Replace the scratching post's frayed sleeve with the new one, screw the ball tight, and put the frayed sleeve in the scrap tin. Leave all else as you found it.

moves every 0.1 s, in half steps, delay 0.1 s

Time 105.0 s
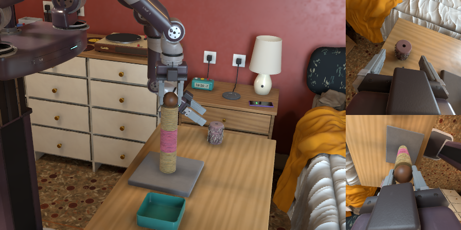C524 R501626552499600500401499516047e445528546 L536667617582557494493500400094e478566621

R499498497501618498500
R496498498501618498500
R496498498501608498500
R496498498500568500500
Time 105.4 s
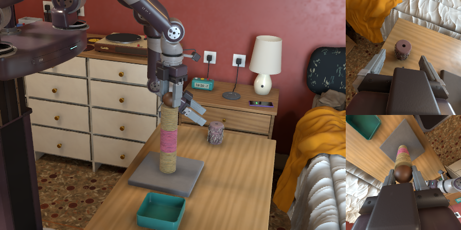C524 R501626552500600501451499587047e445527546 L536667617582557494493500400094e478566621

hold
hold
hold
R496498498500500500511
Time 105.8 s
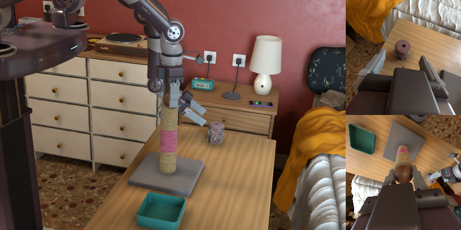C524 R501626552500600500468500595047e445527546 L536667617582557494493500400094e478566621

hold
hold
hold
R498498499498474499500
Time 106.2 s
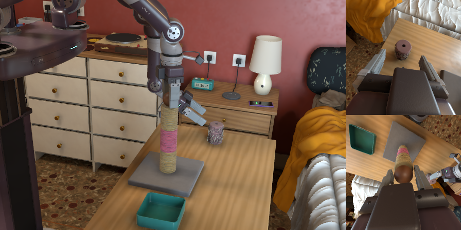C524 R501626552500600500469500595058e445528546 L536667617582557494493500400094e478566621

R498498499498426499500
R496498498500392500500
R496498498500382500500
R496498498498382499500
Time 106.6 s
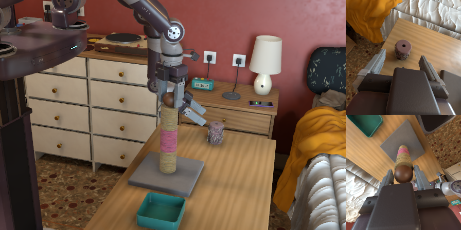C524 R501626552500600500415500552058e445528546 L536667617582557494493500400094e478566621

R496498498498382499500
R496498498500382500500
R498498499500382500500
R498498499500382500500
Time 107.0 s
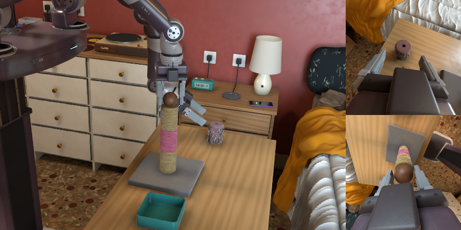C524 R501626552500600500406500465058e445528546 L536667617582557494493500400094e478566621

R496498498500382500500
R496498498498382499500
R496498500498382499500
R496498500500382500500
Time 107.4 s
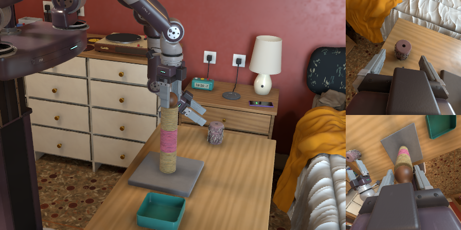C524 R501626552500600500469500405058e444527547 L536667617582557494493500400094e478566621

R496498498500382500500
R497498497498382499500
R498498499498382499500
R497498501498382499500
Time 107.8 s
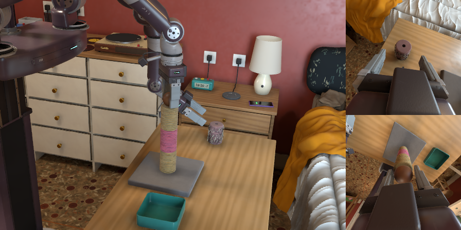C524 R501626552500600500555500417058e444528546 L536667617582557494493500400094e478566621

R496498498498382499500
R496498498498382499500
R496498498500382500500
R496500498500382500500
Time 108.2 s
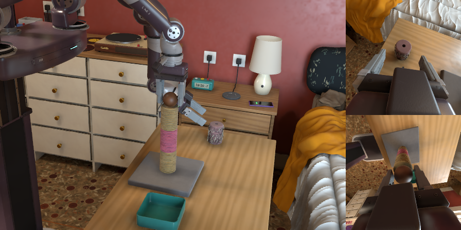C524 R501626552500600500600500491058e444528546 L536667617582557494493500400094e478566621

R496500498498382499500
R496498498498382499500
R498496499498384499500
R498498499501382498500
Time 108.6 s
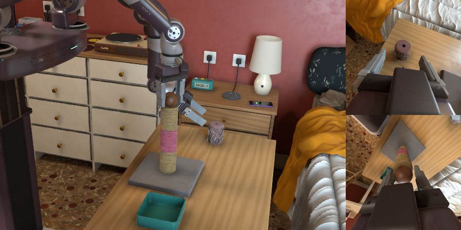C524 R501626552500600500569501572058e444528547 L536667617582557494493500400094e478566621

R496498498500382500500
R496498498498410499500
R496498498501456498500
hold
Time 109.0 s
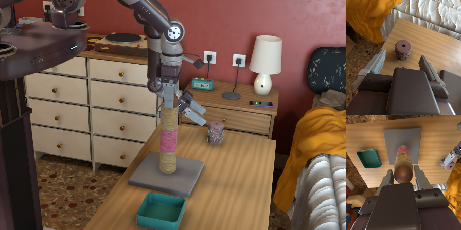C524 R501626552500600500512500599058e444528546 L536667617582557494493500400094e478566621

R496498498500500500500
hold
hold
R498498499500500500460
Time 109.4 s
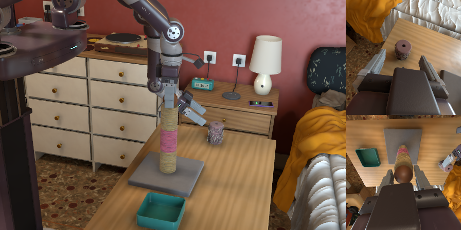C524 R501626552500600500511500599058e444528546 L536667617582557494493500400094e478566621

R498498499500500500460
R496498498500500500460
R496498500500500500490
R496498500500528500490
R496498498500576500490
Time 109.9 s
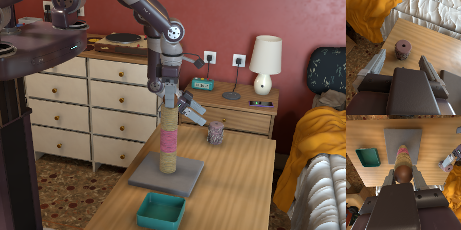C524 R501626552500600500514500599047e444528546 L536667617582557494493500400094e478566621

R496498500500606500500
R496498500503616499500
R497498501503618499500
R497498501503618499500
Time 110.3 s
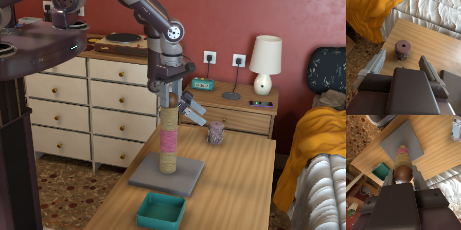C524 R501626552500600499581501559047e444528547 L536667617582557494493500400094e478566621

R497498501503618499500
R497498501503618499500
R497498501503618499500
R497498501503618499500
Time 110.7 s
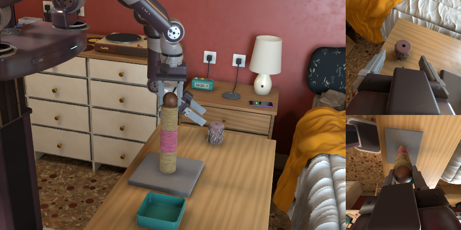C524 R501626552500600500597500474047e444528546 L536667617582557494493500400094e478566621

R497498501501618498500
R499498502500618500500
R500498500503618499500
R500498500503618499500
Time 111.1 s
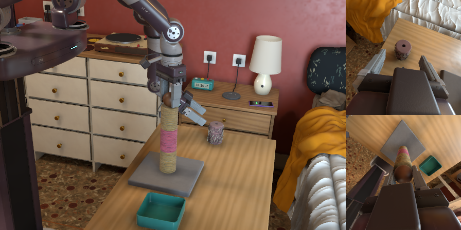C524 R501626552500600499540500408047e444528547 L536667616582557494493500400094e478566621

R500498500503618499500
R500498500503618499500
R500498500503618499500
R498498499503618499500
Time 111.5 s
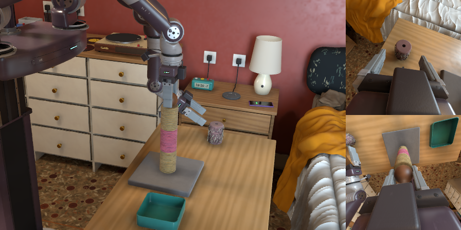C524 R501626552500600499453499412047e444528547 L536667617582557494493500400094e478566621

R498498499503620499500
R498498499503618499500
R498498499503618497500
R498498499502618496500
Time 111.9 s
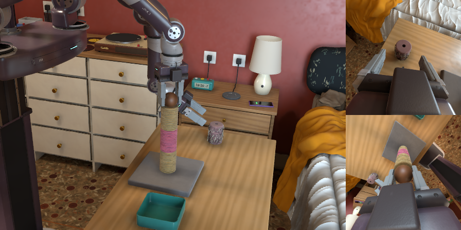C524 R501626552499600499402499482047e445528547 L536667617582557494493500400094e478566621

R498498499501618498500
R498498499501618498500
R498498499501618498500
R498498499501618498500
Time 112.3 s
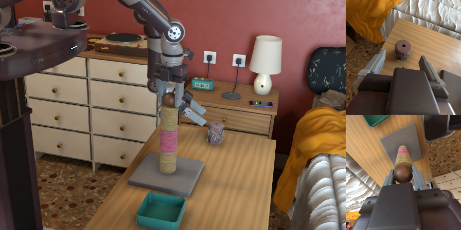C524 R501626552499600500425499566047e445528546 L536667617582557494493500400094e478566621

R496498498501592498500
R496498498501544498500
Re509496499
hold
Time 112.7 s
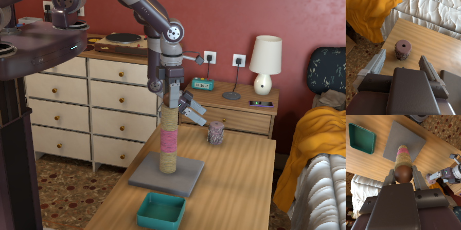C524 R501626552500600500469500595047e445528546 L536667617582557494493500400094e478566621

R496498498500500500500
hold
hold
R496498498500500500511
hold
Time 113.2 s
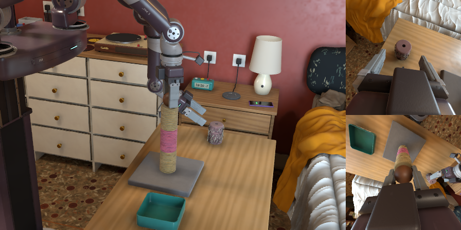C524 R501626552500600500469500595049e445527546 L536667617582557494493500400094e478566621

hold
hold
R498498499500474500500
R498498499498430499500
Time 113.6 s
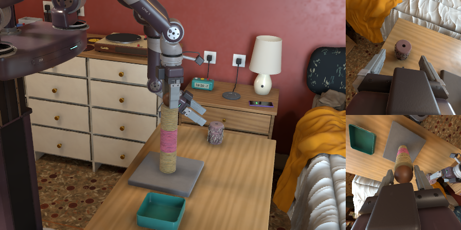C524 R501626552500600500462500592058e445528546 L536667617582557494493500400094e478566621

R496498498498400499500
R496498500500392500500
R496498498500390500500
R496498498498390499500
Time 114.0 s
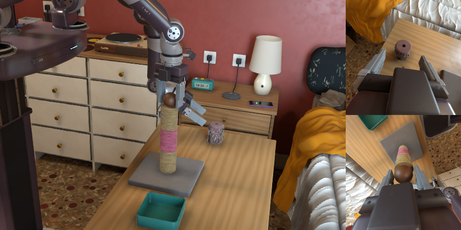C524 R501626552500600500407500537058e445528546 L536667617582557494493500400094e478566621

R498498499498392499500
R498498499500390500500
R496498498500390500500
R496498498500392500500
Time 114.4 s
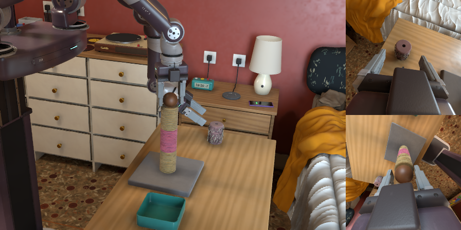C524 R501626552500600500410500456058e445528546 L536667617582557494493500400094e478566621

R496498498500390500500
R496498498498390499500
R498498499498392499500
R498498499500390500500
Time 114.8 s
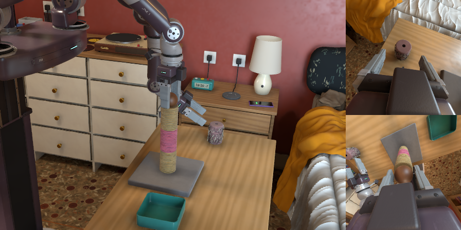C524 R501626552500600500472500404058e445528547 L536667617582557494493500400094e478566621

R496498498500390500500
R496498498498390499500
R498498499498392499500
R498498499498392499500
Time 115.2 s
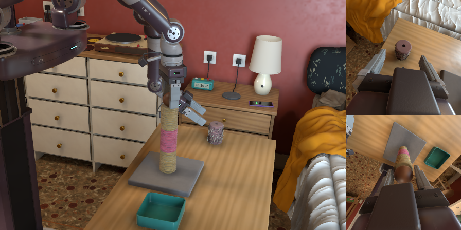C524 R501626552500600500552500415058e445528546 L536667617582557494493500400094e478566621

R496498498500390500500
R496498498500390500500
R496498498499392497500
R496498498499390497500
